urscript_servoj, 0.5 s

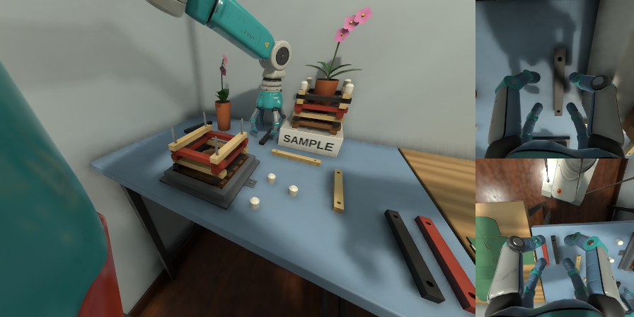R joints 110 38 -94 124 101 -66 44, 301 -58 164, 1 0 -100, 50 86 1, 44, tips 0 -28 123, 28 0 123, 0 29 123, -28 0 123. L joints 84 49 -105 58 -68 63 -9, 581 361 30, 0 0 -100, 88 -47 0, 63, tips 0 38 123, 38 0 123, 0 -38 123, -37 0 123. Torso joints 433. Base. Head 45 33. Camera 140 63 245, 59 59 -54, 71 -71 0
servoj([1.9210, 0.6627, -1.6356, 2.1720, 1.7688, -1.1501, 0.7719]) # right
rq_move(167) # right
set_thumb([0.000, -0.028, 0.123]) # right
set_index([0.028, 0.000, 0.123]) # right
set_middle([0.000, 0.029, 0.123]) # right
set_ring([-0.028, 0.000, 0.123]) # right
servoj([1.4606, 0.8551, -1.8356, 1.0065, -1.1866, 1.1064, -0.1517]) # left
rq_move(129) # left
set_thumb([0.000, 0.038, 0.123]) # left
set_index([0.038, 0.000, 0.123]) # left
set_middle([0.000, -0.038, 0.123]) # left
set_ring([-0.037, 0.000, 0.123]) # left
set_torso([0.433])
set_base([0.000, 0.000, 0.0000])
set_head([0.7858, 0.5748])

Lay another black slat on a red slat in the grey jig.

set_index([0.029, 0.000, 0.123]) # right
set_ring([-0.029, 0.000, 0.123]) # right
servoj([1.4362, 0.8338, -1.8339, 0.9784, -1.1891, 1.0914, -0.1608]) # left
set_index([0.037, 0.000, 0.123]) # left
set_base([0.000, 0.000, -0.0001])
